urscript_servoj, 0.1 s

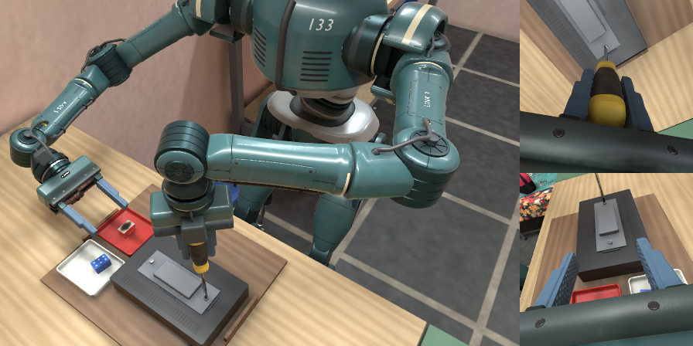R joints 50 42 -50 73 -54 72 -81, 530 -145 135, 0 93 -37, 100 0 -1, 66. L joints 93 22 -85 79 -88 96 -79, 523 85 209, 1 -1 -100, -69 73 -1, 29. Torso joints 387. Base. Camera 781 375 773, -58 -39 -72, -56 83 0
servoj([0.8740, 0.7327, -0.8694, 1.2688, -0.9363, 1.2578, -1.4116]) # right
rq_move(103) # right
servoj([1.6262, 0.3839, -1.4759, 1.3837, -1.5444, 1.6827, -1.3830]) # left
rq_move(188) # left
set_torso([0.387])
set_base([0.000, 0.000, 0.0000])

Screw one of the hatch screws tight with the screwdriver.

servoj([0.8746, 0.7321, -0.8697, 1.2679, -0.9366, 1.2579, -1.4115]) # right
servoj([1.6232, 0.3863, -1.4743, 1.3874, -1.5516, 1.6893, -1.8536]) # left
rq_move(254) # left
set_base([0.000, 0.000, -0.0001])
